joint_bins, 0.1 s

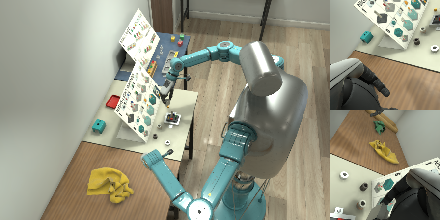R joints 78 24 -85 73 101 -52 -36, 531 -38 176, -2 5 -100, 24 97 4, 14, tips 15 25 124, 15 65 125, 7 44 63. L joints -6 76 7 119 77 -67 14, 371 375 196, -21 -9 -97, -95 26 19, 14, tips 15 -27 125, 15 -67 125, 6 -43 74. Torso joints 416. Base. Camera -59 880 1419, 35 -53 -77, -87 -50 -6

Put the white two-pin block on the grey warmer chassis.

123 121 131 113 133 120 103 0 128 128 128 128 128 128 128 128 128 128 128 128 128 128 128 128 36 128 128 128 128 128 128 128 128 128 128 128 128 128
